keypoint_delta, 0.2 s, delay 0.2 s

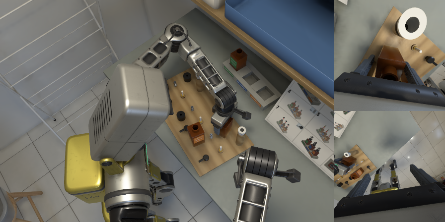R 114 839 202, 0 100 0, 12 0 -99, 110. L 83 1129 531, 0 100 0, -63 0 -78, 80. Base. Camera 2049, -11 88 47, 99 13 0

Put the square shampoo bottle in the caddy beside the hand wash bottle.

R500500500 L500499500525500531475501469
